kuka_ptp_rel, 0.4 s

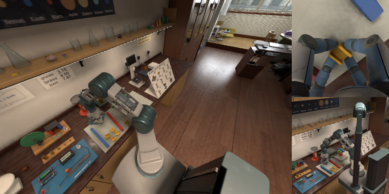R joints 36 -58 43 97 0 41 19, 579 56 29, -1 0 -100, 100 4 -1, 30, tips 0 -24 158, 24 0 158, 0 25 158, -24 0 158. Torso joints 564. Base. Camera -6 104 777, 47 -51 -72, -74 -68 0

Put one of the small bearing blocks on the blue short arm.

PTP_REL {A1 0.05, A2 -0.06, A3 -0.96, A4 0.26, A5 0.00, A6 0.67, A7 0.01}
GRIP(10.7)
SET_thumb({thumb_x 0.0, thumb_y 20.3, thumb_z -13.1})
SET_index({index_x -31.6, index_y 0.0, index_z -22.6})
SET_middle({middle_x 0.0, middle_y -31.8, middle_z -21.6})
SET_ring({ring_x 32.1, ring_y 0.0, ring_z -23.1})
